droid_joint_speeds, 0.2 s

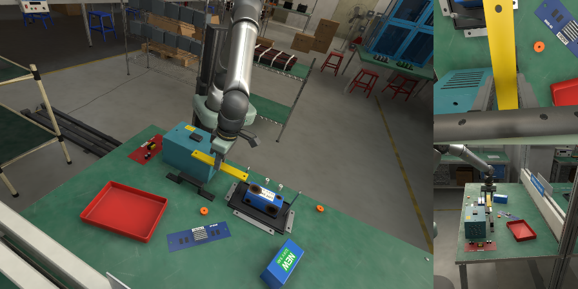R joints 22 28 -3 98 2 54 -67, 518 -212 172, -1 0 -100, 67 -74 -1, 31. Torso joints 511. Base. Camera 949 -491 662, -67 39 -63, 37 91 17

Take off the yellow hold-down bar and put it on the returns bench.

[0.32, 0.07, -0.15, 0.14, 0.10, -0.20, -0.52, 1.00, 0.000, 0.000, 0.000, 0.00]
